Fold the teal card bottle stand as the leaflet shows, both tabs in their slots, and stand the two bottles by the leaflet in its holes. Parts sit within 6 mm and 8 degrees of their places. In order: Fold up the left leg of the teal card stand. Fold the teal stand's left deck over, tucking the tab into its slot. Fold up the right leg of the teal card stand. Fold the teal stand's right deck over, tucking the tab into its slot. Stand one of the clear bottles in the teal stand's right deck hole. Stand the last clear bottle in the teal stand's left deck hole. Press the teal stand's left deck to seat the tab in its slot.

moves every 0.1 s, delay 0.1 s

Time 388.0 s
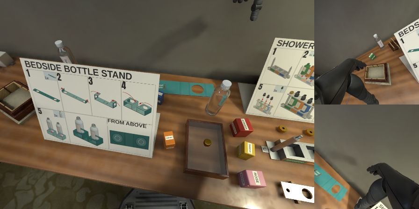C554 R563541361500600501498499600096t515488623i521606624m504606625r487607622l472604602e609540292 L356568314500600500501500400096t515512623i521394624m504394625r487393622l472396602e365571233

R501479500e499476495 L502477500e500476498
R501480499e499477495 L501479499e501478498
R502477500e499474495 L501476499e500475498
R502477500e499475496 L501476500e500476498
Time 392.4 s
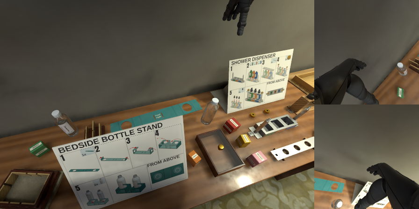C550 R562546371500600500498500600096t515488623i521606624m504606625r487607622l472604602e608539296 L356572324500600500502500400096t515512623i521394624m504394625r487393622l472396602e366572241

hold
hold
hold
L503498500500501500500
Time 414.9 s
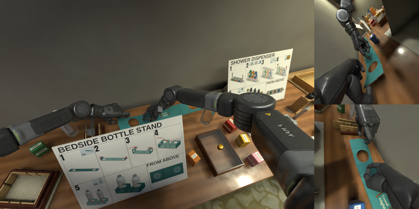C550 R498664354506596474414518547000t533578594i529610621m505540564r490538559l478538554e570583309 L452659353509596525407518467028t516483607i516423607m506456575r490460566l479461560e384587277

L499518509507498501500
L500508504
Ri496502500 L500501501501500500500
hold
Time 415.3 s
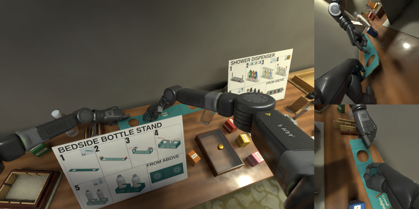C550 R498664354506596474414518547000t533578594i529610621m505540564r490538559l478538554e570583309 L451665356507594533408519466028t516483607i516423607m506456575r490460566l479461560e387591276

hold
L510501505500500502500
L518504508498500505500
L520505508496501510500
L513506505494500515500
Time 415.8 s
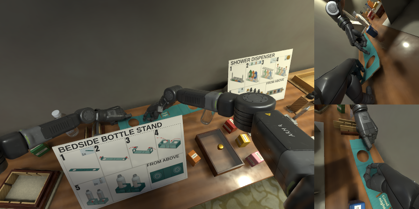C550 R498664354506596474414518547000t533578594i528610622m505540564r490538559l478538554e570583309 L454666357505594533407517466028t516483607i516423607m506456575r490460566l479461560e389591279

L507505503494500518500
Ri496502499 L504503502493500519500e518486526
L505500503493500519500
Ri497503499 L507498504492499520500t499500500
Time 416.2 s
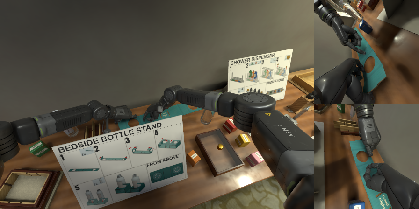C550 R498664354506596474414518547000t533578594i529610622m505540564r490538559l478538554e570583309 L457668358485595526406494467028t517483607i516424606m506456575r490460566l479461560e395586289

L512497505493499519500i499498503
Ri497503499 L516496507493500517500i499496503
L520498508496500510500
Ri497502498 L521500508499500502500i499495502
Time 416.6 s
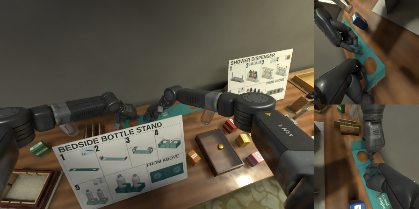C550 R498664354506596474414518547000t533578594i528610622m505540564r490538559l478538554e570583309 L459666360462591517411469468029t516485607i516425607m506456575r490460566l479461560e405582298

L521503507502500493500i499494502
L518505506505500486500
L515506504506500482500t499498499
L514506502507501480500i500499500m500500499r500500499
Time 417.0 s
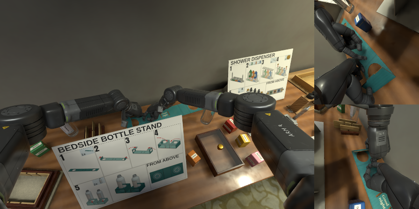C550 R498664354506596474414518547000t533578594i529611620m505540564r490538559l478538554e570583309 L466667363466592519409474467030t516485607i516422608m506456575r490460566l479461560e408584299

L512506500507501480500t500496499i500503499m500500497r500500498l500499498
L509506499507501482500t501496499i501504498r500500497l501500497
L507504499505501488500t501496500i501503499m500500497r500500497l501500497
R500507498498500495500i497500500 L503504498502501496500t502502500i500496500m500500502r500500502l500500501
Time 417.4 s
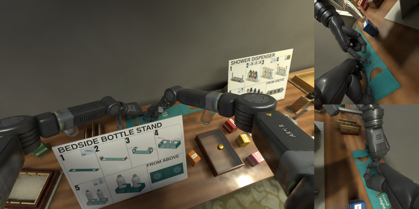C550 R498664354506597475414517547000t533578594i529611620m505540564r490538559l478538554e570583309 L470668364490596527406500466026t515482606i516426607m506456572r490460564l479461558e404589294

Ri497500501 L500497497498500505500t502503501i499495501r500500502l500500502e500491505
Ri498500501 L494487495495500512500t503503501i499495501
Ri498500501 L487476492496500510500i499497501r500500501l500500501
L481471489499500504500i500498500
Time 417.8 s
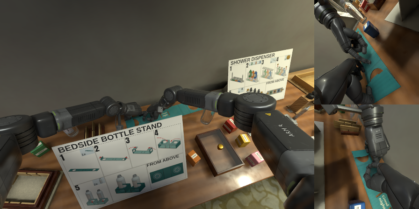C550 R498664354506597475414518547000t533578594i529610621m505540564r490538559l478538554e570583309 L469666363487596526406496466030t516484607i516422608m506456574r490460565l479461559e403587294

R500503497 L478471487502500497500i500500499
R499499498 L479474487502500493500t499499500i500502500
R499492499e495489505 L482478486499495491500i500502500
R500485500i498500500 L485482484495490491500
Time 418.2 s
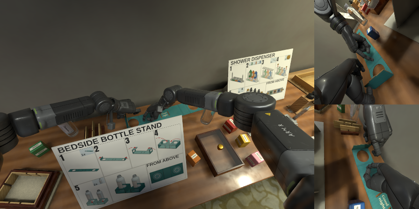C550 R498663354507596474414519547000t533578594i528610621m505540564r490538559l478538554e570582309 L462656359487596526406496466030t517484607i516421607m506456574r490460566l479461559e393581289

R505481501 L488485483491486492500
R512482502i502499500 L490488482490485493500
R520485505 L491490482489484493500
R524488507 L490492483489483493500
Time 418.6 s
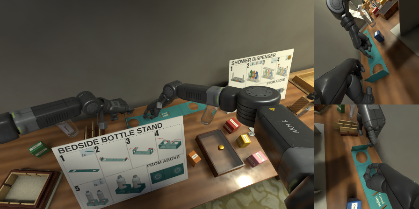C550 R500658354510596473414522547000t533578594i527610621m505540564r490538559l478538554e572578310 L457650352494599516413502451029t516484607i516423608m506456574r490460566l479461559e386578282

R526491508i501500500 L490493485489483492500
R528492509 L490494485489484492500
R532494510 L491496486489484492500
R535496512e514497497 L491498486489484493500
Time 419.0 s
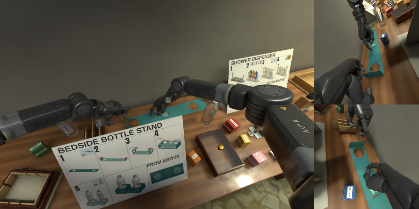C550 R509654357510596473414522547000t533578594i529610621m505540564r490538559l478538554e578576309 L453648345502600501426502433029t516484607i516423608m506456574r490460566l479461559e381577277

R537498512 L492498486489484493500
R537498512 L491498486489484493500e492495490
R537499512 L491499486489483492500
R535500511 L492501487489483492500
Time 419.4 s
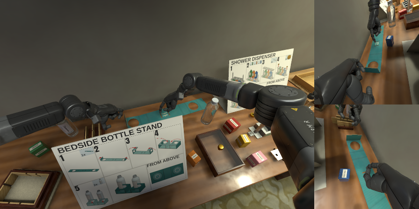C550 R523653362510596473414522547000t533578594i529610621m505540564r490538559l478538554e583575307 L450647340513598488442498419029t516484607i516423608m506456574r490460566l479461559e377576272

R532503510 L493503489489484492500
R528506509 L494504491489484493500
R527509508 L493506491489484493500
R524508508 L494506492490485493500
